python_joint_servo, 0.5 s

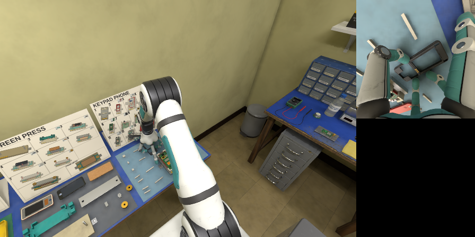R joints 12 50 94 0 36 74, 616 -113 5, 0 0 -100, 8 -100 0, 50, tips 0 -34 136, 108 -35 133, 19 27 135, -19 26 135, -108 -35 133. Torso joints 740. Base. Camera 9 137 850, 58 -43 -69, -60 -80 0
arm.servo_j([0.201, 0.875, 1.638, -0.002, 0.625, 1.292])
arm.gripper.move(0.050)
arm.move_thumb(0.000, -0.034, 0.136)
arm.move_index(0.108, -0.035, 0.133)
arm.move_middle(0.019, 0.027, 0.135)
arm.move_ring(-0.019, 0.026, 0.135)
arm.move_little(-0.108, -0.035, 0.133)
torso.move(0.740)
base.move(0.000, 0.000, 0.000)

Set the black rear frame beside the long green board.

arm.servo_j([0.200, 0.818, 1.657, -0.004, 0.662, 1.295])
arm.gripper.move(0.034)
arm.move_thumb(0.000, -0.029, 0.132)
arm.move_index(0.097, -0.032, 0.141)
arm.move_middle(0.017, 0.023, 0.132)
arm.move_ring(-0.018, 0.023, 0.132)
arm.move_little(-0.099, -0.032, 0.140)
